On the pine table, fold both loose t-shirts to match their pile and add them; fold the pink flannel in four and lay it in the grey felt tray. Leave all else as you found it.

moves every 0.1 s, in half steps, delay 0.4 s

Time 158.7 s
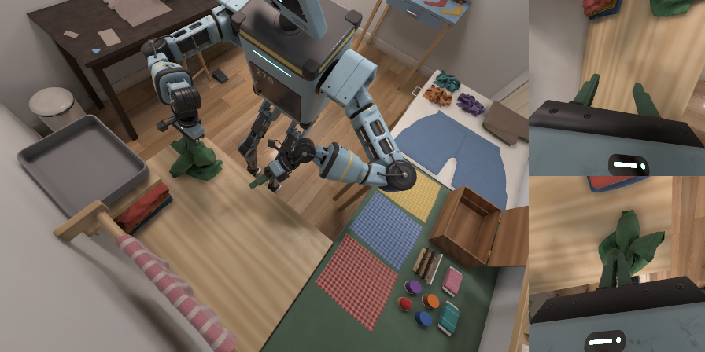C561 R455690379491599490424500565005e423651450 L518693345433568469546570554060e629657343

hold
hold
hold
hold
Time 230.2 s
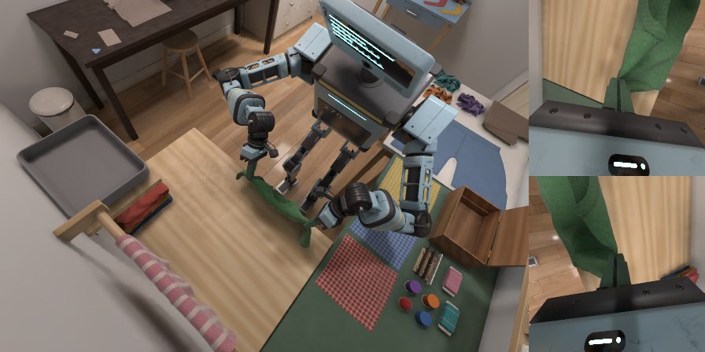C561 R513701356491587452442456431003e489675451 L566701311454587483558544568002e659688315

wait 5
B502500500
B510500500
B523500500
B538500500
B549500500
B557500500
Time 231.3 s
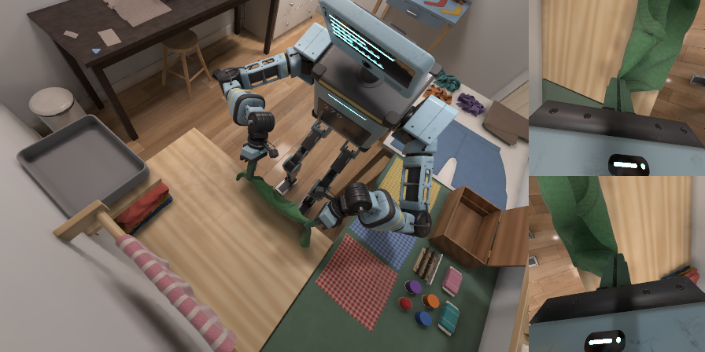C561 R512700356491587452442456431003e488675450 L565700311454587483558544568002e658688314

B561500500
B562500500
B560500500
B554500500
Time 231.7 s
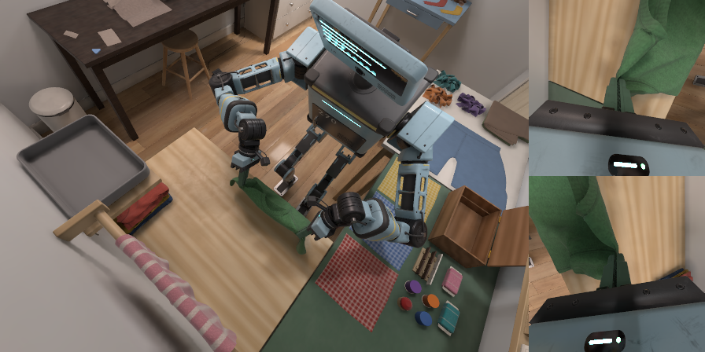C561 R501701343491587452442456431003e475675435 L554701298454587483558544569002e645688299

B545500500
B533500500
B519500500
hold
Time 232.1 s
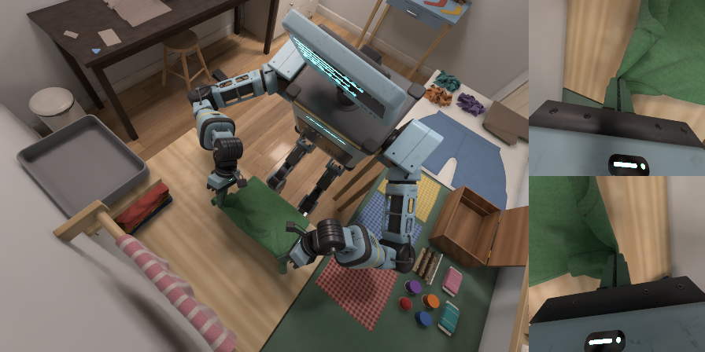C561 R484701322492587452442457431003e458675415 L537701277454587484558543569002e629688280

hold
hold
hold
hold
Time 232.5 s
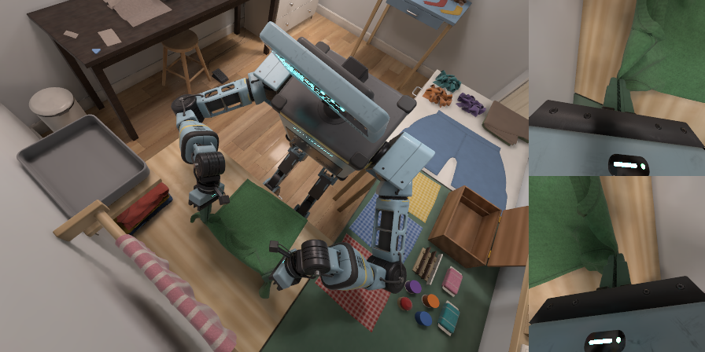C561 R475701313492587452442457431003e452675408 L528701268454587484558543569002e622688272

hold
hold
hold
hold
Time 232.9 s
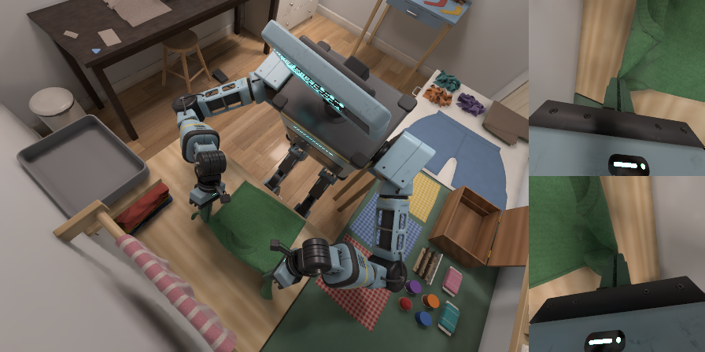C561 R476701314491587452442456431003e452675408 L529701269454587483558544568002e623688273

hold
hold
hold
hold
hold
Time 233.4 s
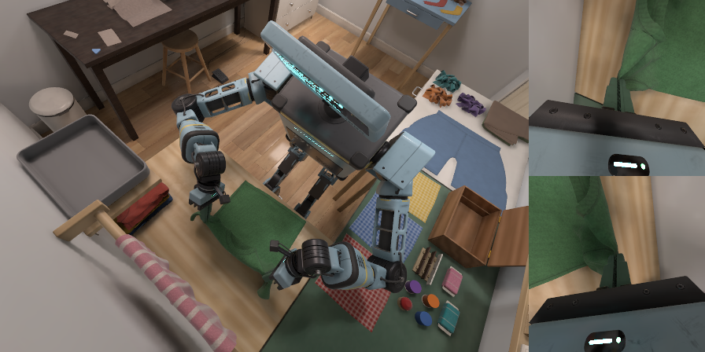C561 R476701313491587452442456431003e452675408 L529701268454587483558544568002e622688273

R490516487 L490518487
R479536476501502502500 L479536476499498498500
R472552466502502503500 L469552466498498497500
R467558460502502503500 L465560461
R465560461502502503500 L467562460497498500500
R467556463 L469558463497498500500
R470552467500502503500 L470552467496498498500
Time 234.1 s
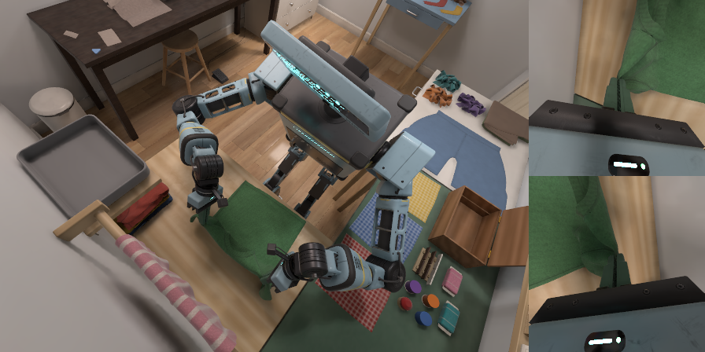C561 R473706310490588453441457432003e454678406 L526706265455588483558543569002e620690274

R474546469500502503500 L473548471
R475542471 L477544473
R478540474501500502500 L479540476499500498500
R481534479 L481534479
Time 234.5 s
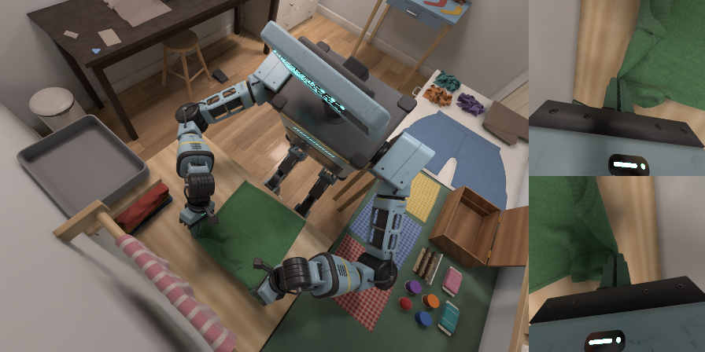C561 R466718302489588454442457431003e457682401 L519718256456588481558544569002e615693276

R486526485 L485524484
R492514493 L494514492
R498504497 L499504498
hold
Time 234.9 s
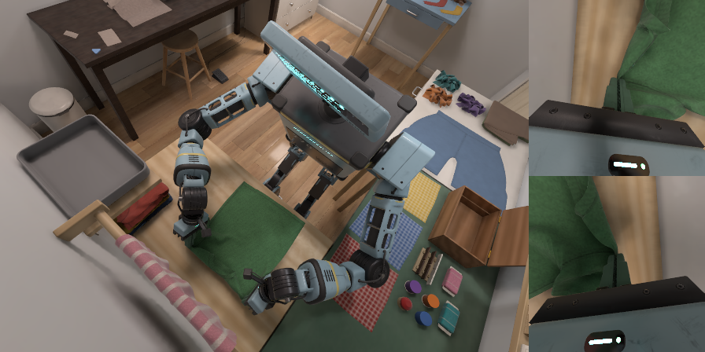C561 R461728296487588455442457431003e460684397 L514728251458588480559544568002e611694277

hold
hold
hold
hold
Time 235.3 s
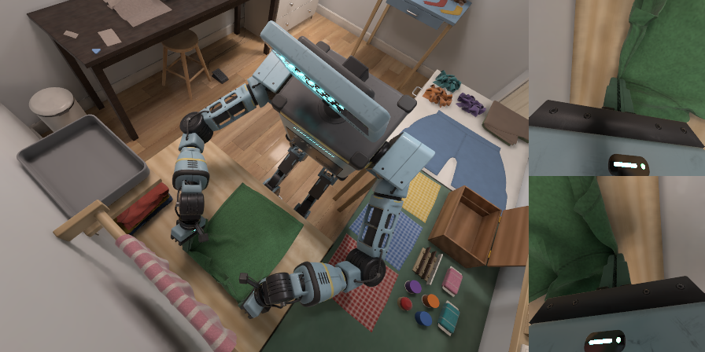C561 R460730294487588455442456431003e461685396 L513730249457588480558544568002e610694278

hold
R499502498502500496500 L496504495505500496500
R498506497504500492500 L490508490512500493500
R495510496506498488500 L485510487517502489500
R495512496506496485500 L485510484520502487500
R494510495506496485500 L485512484520502487500
R495510494506498485500 L485512484519500488500
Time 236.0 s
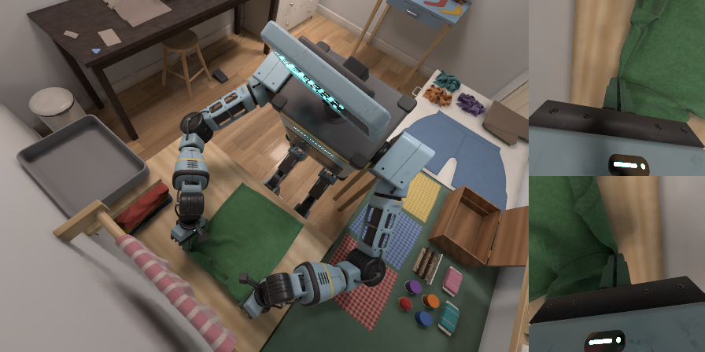C561 R460730294489589456441458431003e461684395 L512731248459589482559541569002e607693278

R495508494504498489500 L486508485516500491500
R495506494502498493508 L488504487511500494510
R492502493502500496500 L489502488505500496508
R491498492502500499511 L489500488502500499516
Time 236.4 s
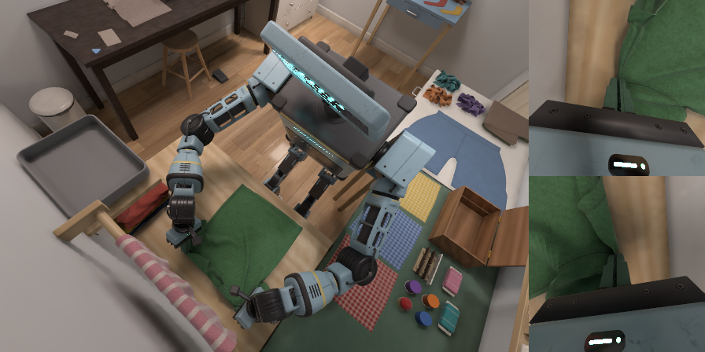C561 R459733293499592460439468428003e462684392 L509733245467594496563525574002e596688279

R492496489500500500500 L492498489
R492496489500500500510 L493498490500500500522
R491496492 L494496492
R494496495 L494498495
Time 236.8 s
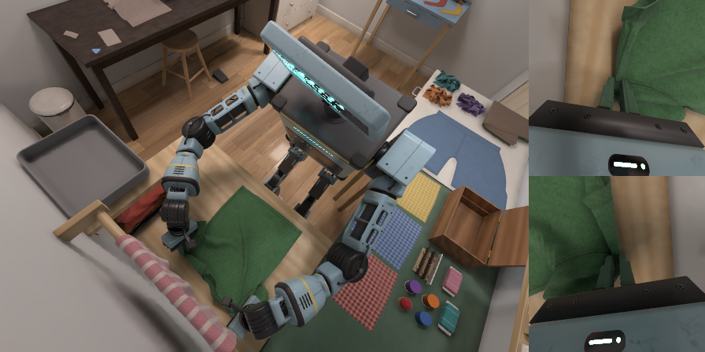C561 R457734292504593462438473427017e464683389 L507734242471596503564517575010e588683280

hold
R500498500498500501500 L499496498498500501500
R501490502496500505500 L505484496
R502478503493502508500 L508468497497500502500
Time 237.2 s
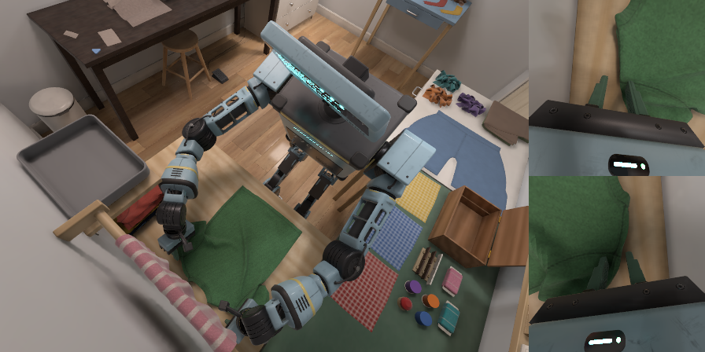C561 R455733290504593462438473427032e465682386 L505733240471596503564517575033e585681281

R503466508491502512500e481490527 L512448496495500504500
R504458509488502514500 L516438495494500505500
R504458509488502514500 L515440496494500505500
R503468508491500512500 L512452496495500504500
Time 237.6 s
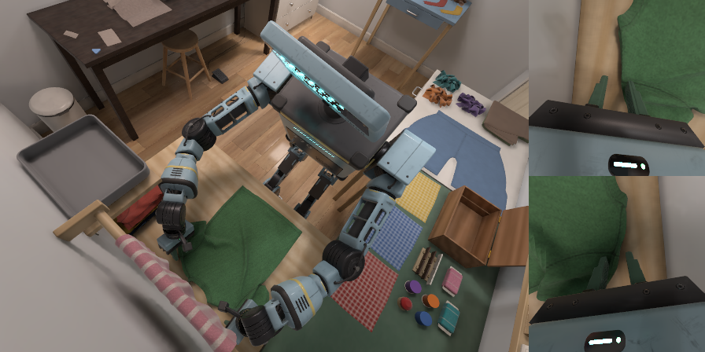C561 R456731289502592461438470427032e463682388 L505731239470595502563518575033e587681279

R501482504495500506500 L506472498
L502490499
hold
hold
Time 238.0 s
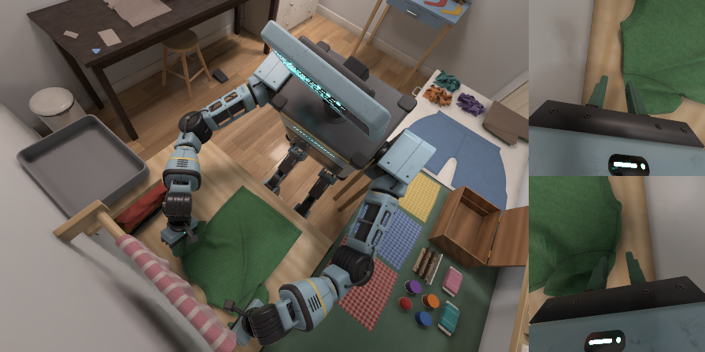C561 R456723291492588453441458431032e459680394 L508719239467594498563524574033e594680276

R515498506502506499500 L508500501503492500500
R528494514505512496500 L516498501504484502503
R539492521505516494500 L524498502504476502500
R544490524505520494500 L528500504504472502500
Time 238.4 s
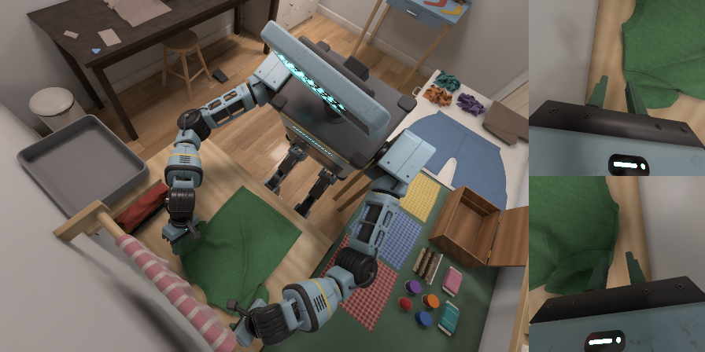C561 R456721292491587452441456432032e459680395 L509717238467594497563524574033e594679275

R549492528507524492500 L531500504506470501500
R555492529508524491500 L534498502506466501500
R557490529508524491500 L534498502506464501500
R559490531507526492500 L535500503506466501500e536512495
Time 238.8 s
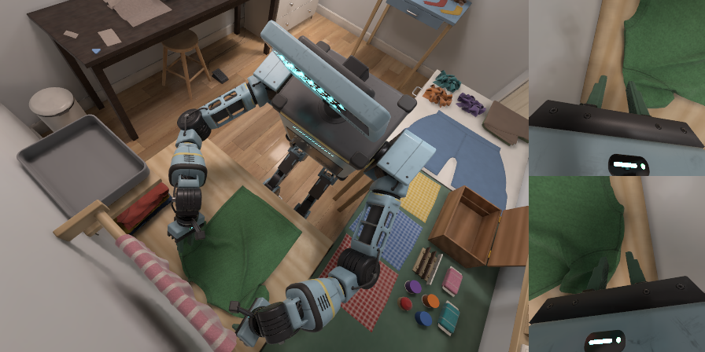C561 R463720295489589455434460437032e459681396 L513716239466594495552523582036e600683275

R560492530507526492500 L534498505506466501503
R560494530508526491500e509504486 L534498505507464502500
R561494527507526490500e511504482 L534500505507464502500
R562494526507526490500 L534502505506466501500
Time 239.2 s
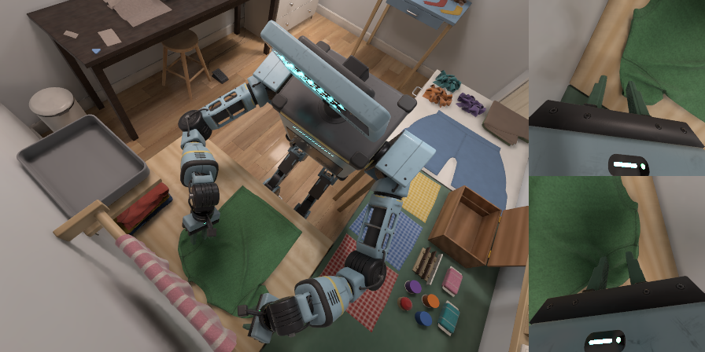C561 R474718301486591462421467448032e460683395 L520716240467594490529521593036e607686274

R565496526508526491500 L532500503506466501500
R568498524508526491500 L531498504506464501500
R573500520508526491500e521496464 L532500506506464501503
R578500516508524491500e514476462 L532502506506466501500
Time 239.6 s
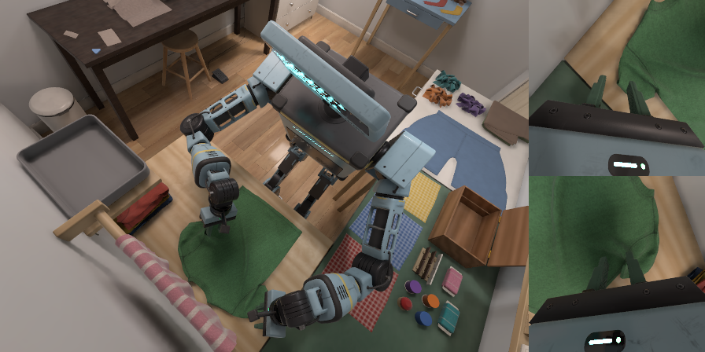C561 R487716308486594469410474464032e463684391 L527716241468594485503517599039e614689274

R584502511507524492500e513462455 L532504506507466502500
R589504508508526491500e517456449 L530502507507464502500
R592504505507526490500e523452445 L530504507506464501500
R594502504507526490500e532458443 L529502505506464501500
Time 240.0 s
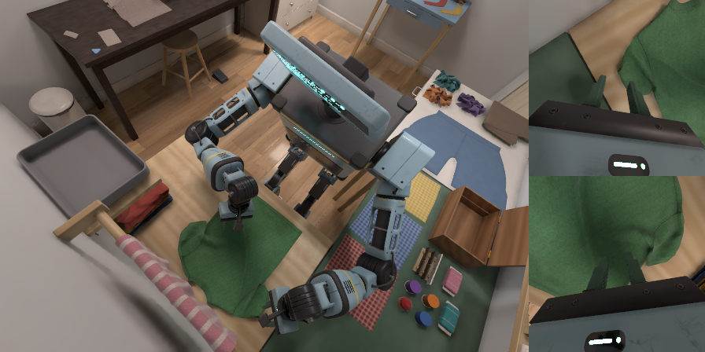C561 R502716313486596477404482481032e467684384 L534716242472594480477513596042e618692275

R595504503508526491500e544474442 L530504507506464501500
R597504499508526491500e552476443 L530504507506466501503
R600504496507526490500e560488447 L530506507506466501500
R600502496506526491500e566500452 L528502507506464501500
